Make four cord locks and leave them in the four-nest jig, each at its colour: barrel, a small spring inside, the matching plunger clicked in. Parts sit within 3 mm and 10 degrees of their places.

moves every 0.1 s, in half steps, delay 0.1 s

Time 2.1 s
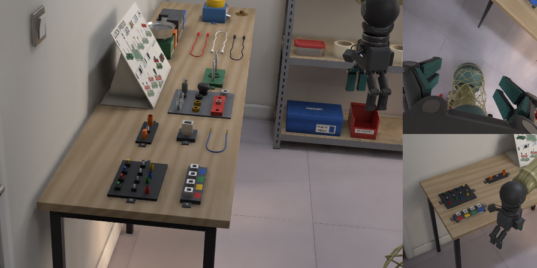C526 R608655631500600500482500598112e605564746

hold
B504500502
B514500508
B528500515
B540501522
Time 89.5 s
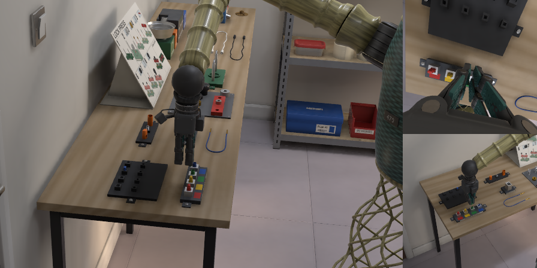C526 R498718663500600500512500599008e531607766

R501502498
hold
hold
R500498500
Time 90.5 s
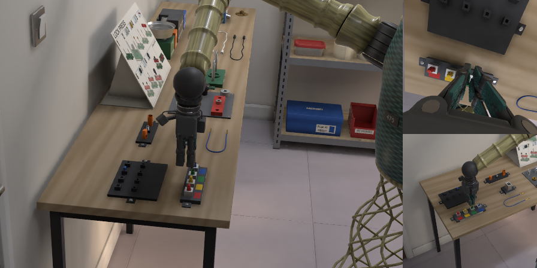C526 R499719663500600500512500599008e531607766

R502510499
R502510499
R502510501
R500510500
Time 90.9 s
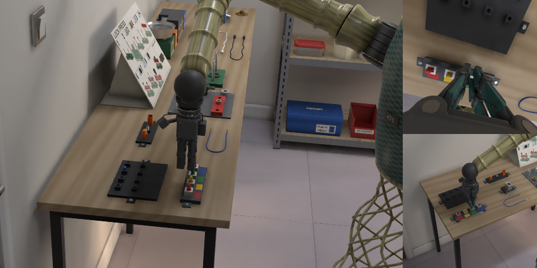C526 R500721663500600500512500599008e531608765

hold
R501502498
hold
hold
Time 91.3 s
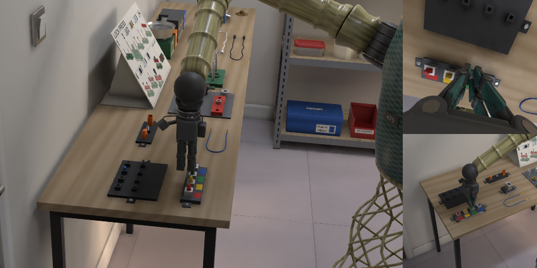C526 R500722663500600500512500599008e530608765

R500508500
R500514500
R500516500
R502522501
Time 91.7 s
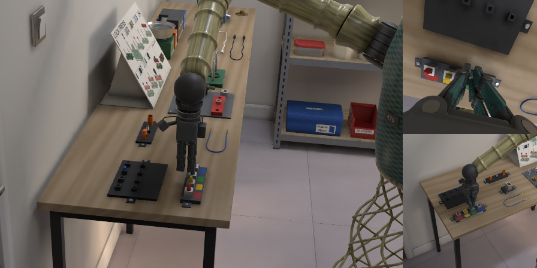C526 R500723663500600500512500599008e530609765

R500522500
hold
hold
hold
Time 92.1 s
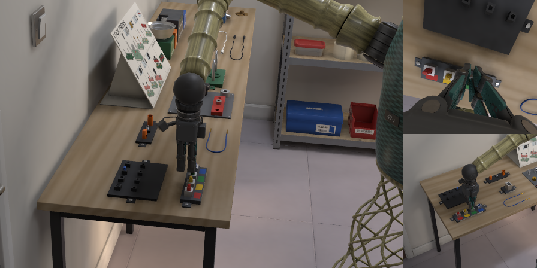C526 R500723663501600500512500599008e530609765

R500512500
R500502500499500502512
R500500500
hold
R502500501
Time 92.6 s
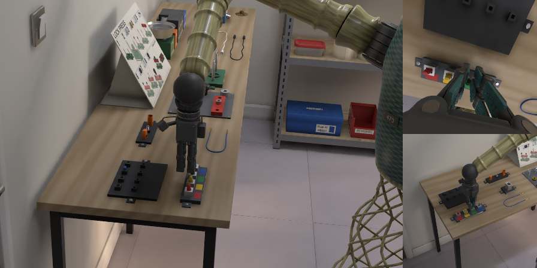C526 R500723663501600500512500599020e530609765

hold
hold
hold
R501488498
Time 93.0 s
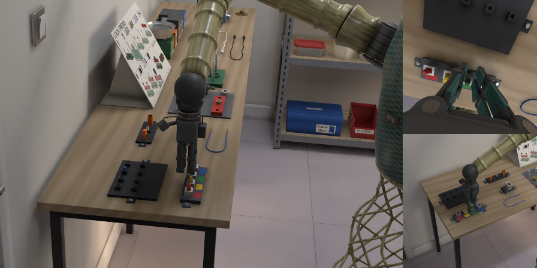C526 R500723663500600500512500599020e530609765

R498478499
R489476501
R477480502
R457488504
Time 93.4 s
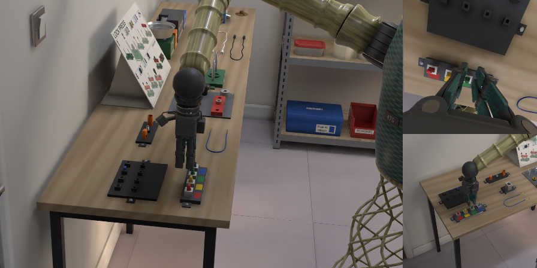C526 R498719663500600500512500599020e531607766

R438496507
R425500507
R419500508
R416500509
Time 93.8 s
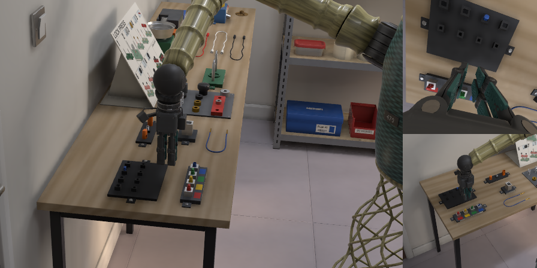C526 R484718665500600500512500599020e530609764

R416498509
R418500510
R418500510
R425502507
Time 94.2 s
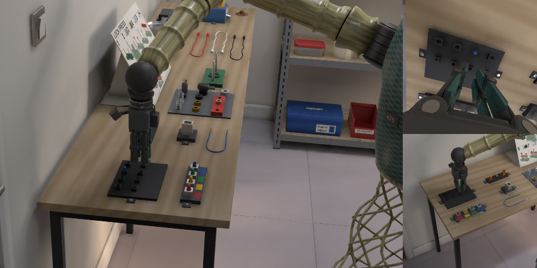C526 R465718667501600500512500599020e527613760

R436504506
R455512504
R474520503
R487518500
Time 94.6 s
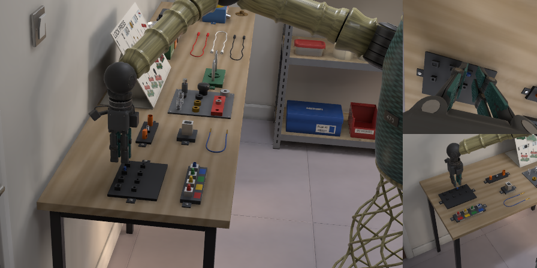C526 R452720668501600500512500599020e524617755

R498512499
hold
R502500499
R500500500
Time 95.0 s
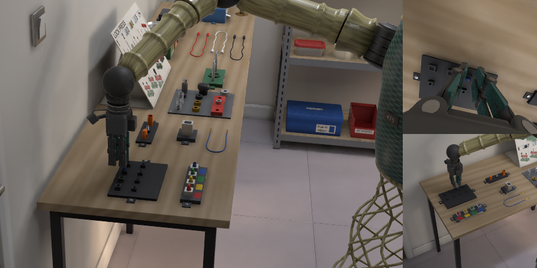C526 R452722668500600500512500599020e523619754

hold
hold
hold
R501508498
R498516499
